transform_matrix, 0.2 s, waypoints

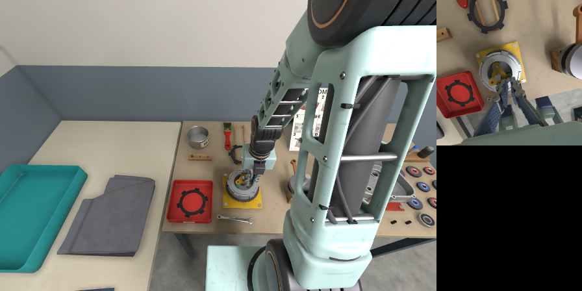R 345 22 124, 0 0 -100, 0 -100 0, 9. Base. Camera -4 137 753, 63 1 -77, 2 -100 0
matrix: 1.000 -0.002 -0.002 0.345 -0.002 -1.000 0.004 0.022 -0.002 -0.004 -1.000 0.124; gripper: 0.009
base: 0.000 0.000 0.000

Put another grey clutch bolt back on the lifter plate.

matrix: 1.000 -0.001 -0.002 0.345 -0.001 -1.000 0.005 0.022 -0.002 -0.005 -1.000 0.124; gripper: 0.019
